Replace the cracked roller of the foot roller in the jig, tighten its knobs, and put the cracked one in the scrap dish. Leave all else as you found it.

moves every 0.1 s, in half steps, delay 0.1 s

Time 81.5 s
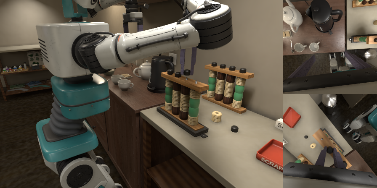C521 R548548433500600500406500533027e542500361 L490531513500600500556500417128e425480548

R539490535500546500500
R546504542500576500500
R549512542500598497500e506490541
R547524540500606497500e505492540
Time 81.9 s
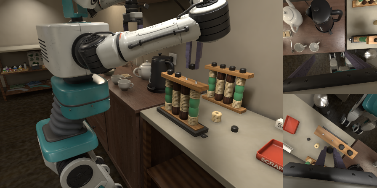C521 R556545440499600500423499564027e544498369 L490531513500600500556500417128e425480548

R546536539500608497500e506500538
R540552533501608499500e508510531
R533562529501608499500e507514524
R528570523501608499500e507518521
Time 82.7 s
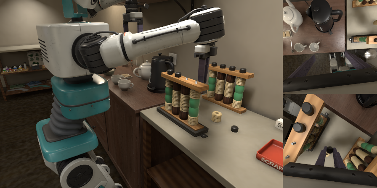C521 R571569453499600500569501572027e547502383 L490531513500600500556500417128e425480548

R522572520500606497500e504526524
R521574519501586499500e504530524
R520574517500560500500e502532528
R515580513500532500500e502538526
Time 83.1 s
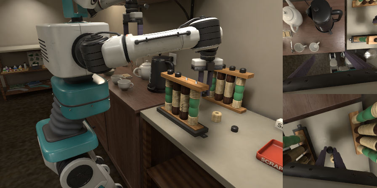C521 R576585458500600500600500504027e548508389 L490531513500600500556500417128e425480548

R510580507e501536516
R504566501
R500544500
R500528500
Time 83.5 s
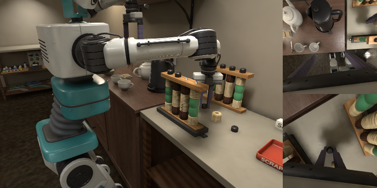C521 R579602460500600500599500490027e548516394 L490532513500600500556500417128e425480548

R500518500
R500508500
R500502500
hold
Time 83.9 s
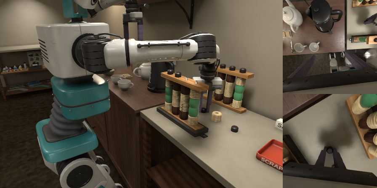C521 R579606460500600500600500490027e548518394 L490531513500600500556500417128e425480548

hold
R500500500500500500516
hold
hold
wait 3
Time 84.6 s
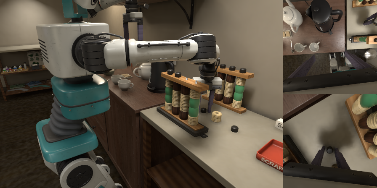C521 R579606460500600500600500490043e548518394 L490531513500600500556500417128e425480548

R500494500
R500484500
R499464501
R497442500
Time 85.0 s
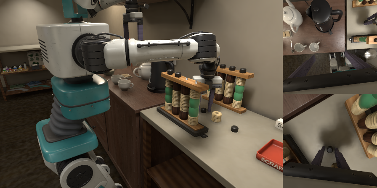C521 R578604460500600500600500490043e548518394 L490531513500600500556500417128e425480548

R492424497500514500500
R486416494500536500500e498456480
R479414493500564500500e495448480
R473416490499592501500e492448480
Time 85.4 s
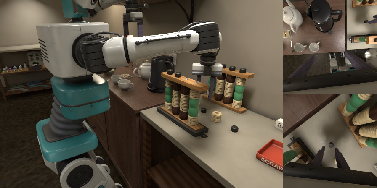C521 R576587459501600501596500471043e548510390 L490531513500600500556500417128e425480548

R471418487499608501500e490452479
R469416488499612501500e489452480
R468418487500612503500e488454481
R466418488501612501500e485452481
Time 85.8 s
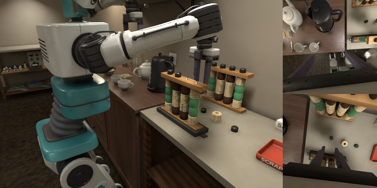C521 R570568456500600500545500411043e546499385 L490531513500600500556500417128e425480548

R465420487500614500500e483454483
R461424485499614501500e482454484
R455436482499614501500e479456478
R447448479499612501500e478458474
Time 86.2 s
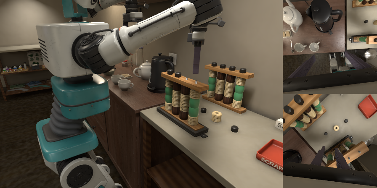C521 R561551453500600500462500408043e542488381 L490531513500600500556500417128e425480548

R437466475501600501500e479466467
R430484473500578500500e481476463
R435502473499548501500e486488469
R449516482500520503500e493498476
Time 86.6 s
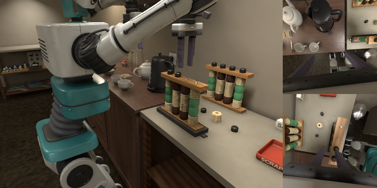C521 R547545447501600500413501451043e538481374 L490531513500600500556500417128e425480548

R468528490
R485536493
R494536497500500500500
R497530500
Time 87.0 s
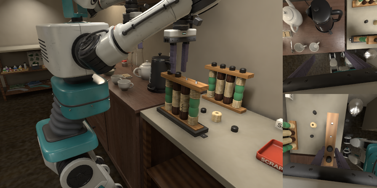C521 R541551445500600500410500456043e537482370 L490531513500600500556500417128e425480548

R500518500500500500460
R500508500500500500460
R500502500500500500460
R500500500500500500463
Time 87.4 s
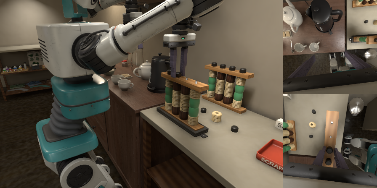C521 R541555445500600500410501456028e538483370 L490531513500600500556500417128e425480548

hold
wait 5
R500500500499484501500
R500500500499462501500
R500500500500430500500
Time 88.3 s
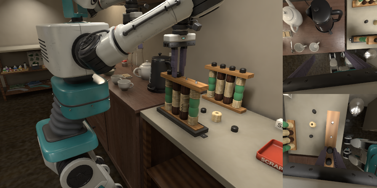C521 R541555445500600500412500453027e538483370 L490531513500600500556500417128e425480548

R500500500500402500500e507514499
R500500500500392500500
R500500500501390501500
R500500500501390501500e506514497
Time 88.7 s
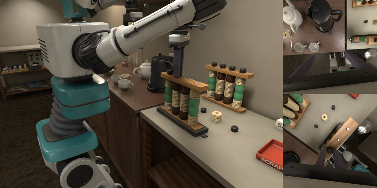C521 R541555445500600500460500408027e540487370 L490531513500600500556500417128e425480548

R500500500500390500500
R500500500500390500500
R500500500500390500500
R500500500500390500500e506512500
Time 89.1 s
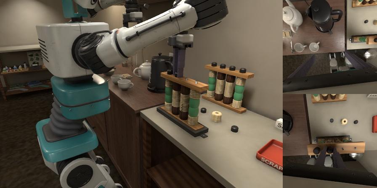C521 R541555445500600500541500409027e542490370 L490531513500600500556500417128e425480548

R500500500500390500500
R500500500500390500500
R499500501500390500500e504512501
R499500501500390500500
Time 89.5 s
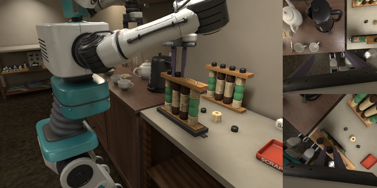C521 R541555445500600500595500470027e543494370 L490531513500600500556500417128e425479548

R499500501500390500500
R499500501500390500500e504512501
R499500501500388500500
R499500501500388500500
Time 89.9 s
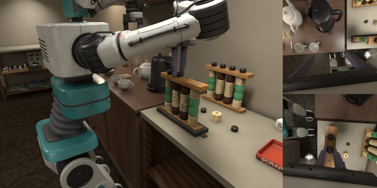C521 R541554445500600500586500551027e544497370 L490531513500600500556500417128e425480548

R499500501500390500500e503510503
R499500501500390500500
R499500501500390500500
R499500501500390500500e503508503
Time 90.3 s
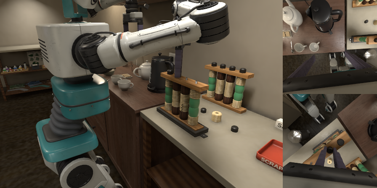C521 R541554445500600500519500598027e545500371 L490531513500600500556500417128e425480548

R499500501500390500500
R499500501500390500500
R499500501500390500500e503510503
R499500499500390500500
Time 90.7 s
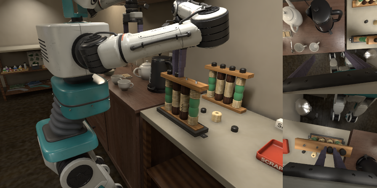C521 R541554445500600500440500580027e546502371 L490531513500600500556500417128e425480548

R499500499500396500510
R500500500500436500500
R500500500500478500500
hold
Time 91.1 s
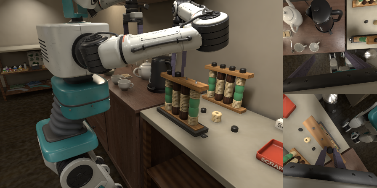C521 R541554445500600500403500523027e546505372 L490531513500600500556500417128e425480548

hold
R500500500
R500500500500508500500
R500500500500550500500e497488497
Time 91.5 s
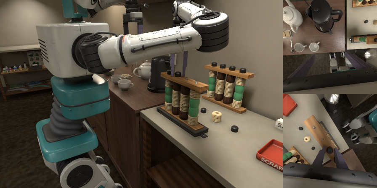C521 R541554445500600500402500522037e546505372 L490531513500600500556500417128e425480548

R500500500500594500500
R500500500500612500500
R500500500500614500500e496486499
R500500500500614500500
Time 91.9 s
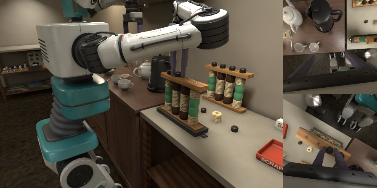C521 R541554445500600500431500572037e546503371 L490531513500600500556500417128e425480548

R500498500500614500500
R500500500500616500500e496484499
R500500500500616500500
R500500500499614501500
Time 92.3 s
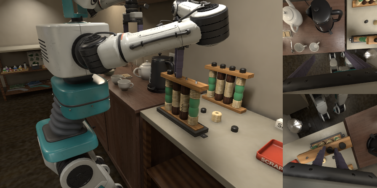C521 R541554445500600500511500599037e545500371 L490531513500600500556500417128e425480548

R500500500499616501500e496486499
R500500500500616500500
R500500500500614500500
R500500500500614500500e494484497
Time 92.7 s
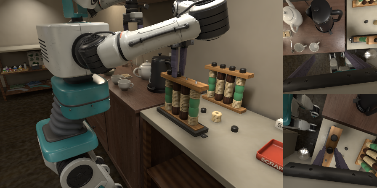C521 R541554445500600500584500555037e544497370 L490531513500600500556500417128e425480548

R500500500500616500500
R499500499500616500500
R500500500500614500500e494484500
R500500500500614500500
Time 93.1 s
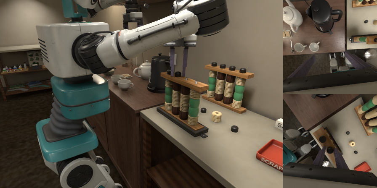C521 R541554445500600500596500471037e543494370 L490531513500600500556500417128e425480548

R500498500500616500500
R500500500499616501500e493482501
R500500500500616500500
R500500500500614500500e490480498
